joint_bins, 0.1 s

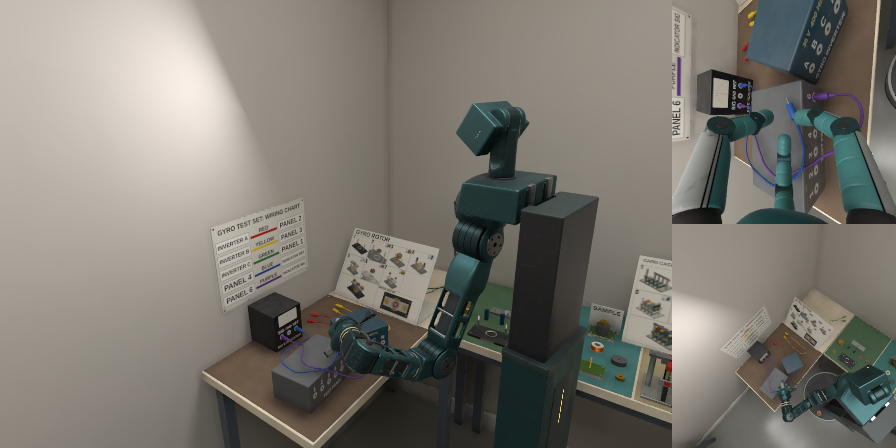R joints -80 18 103 -96 -106 -121, 341 276 151, 65 -33 -68, -60 32 -73, 29, tips 0 -23 153, 20 12 152, -20 11 152. Torso joints 632. Base. Camera -456 961 867, 72 -62 -31, -67 -75 -4

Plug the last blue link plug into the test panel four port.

128 128 127 128 128 129 51 128 128 128 128 128 128 128 128 128 128 128 128 128
